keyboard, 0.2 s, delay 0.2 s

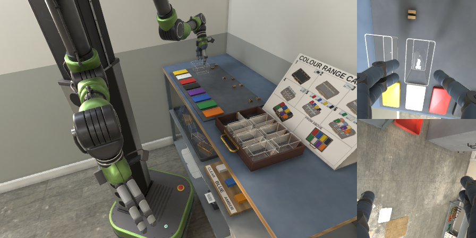R -140 469 263, 33 83 -45, 50 -56 -67, 126, tips 0 -75 146, 12 74 147, -12 74 147. L 111 538 1340, -3 100 9, 31 9 -95, 52, tips 0 35 146, 12 -34 147, -12 -34 147. Base. Camera 643, -5 60 79, 100 9 0

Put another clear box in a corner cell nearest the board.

L> f11 k2 l1 z4
